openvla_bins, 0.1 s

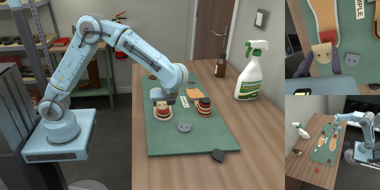R 109 33 855, 2 52 86, 100 -7 2, 50. Base. Camera 584, -4 -85 -52

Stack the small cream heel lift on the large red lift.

128 128 129 128 128 128 147 128 128 128
